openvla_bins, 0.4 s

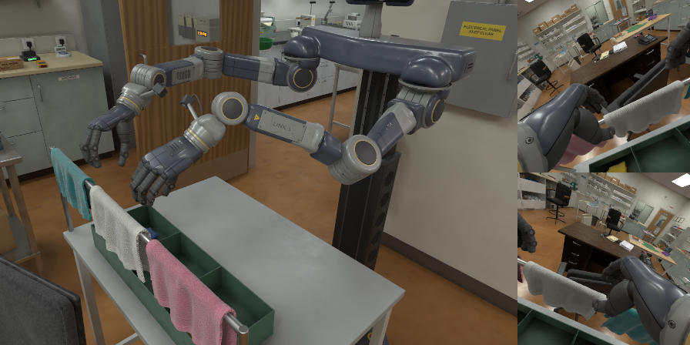R -355 -26 909, -2 100 9, -70 5 -71, 43, tips 15 18 125, 21 75 126, 4 76 125, -12 76 122, -28 78 109. L -220 42 799, -35 81 47, 71 -10 70, 43, tips 15 -18 124, 21 -76 126, 4 -76 125, -12 -77 121, -27 -78 109. Base. Camera 794, 4 -89 -46

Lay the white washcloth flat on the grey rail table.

117 148 127 137 129 125 114 128 128 128 128 128 128 128 128 128 128 128 128 128 128 128 112 143 122 130 128 130 113 128 128 128 128 128 128 128 128 128 128 128 128 128 128 128 128 128 128
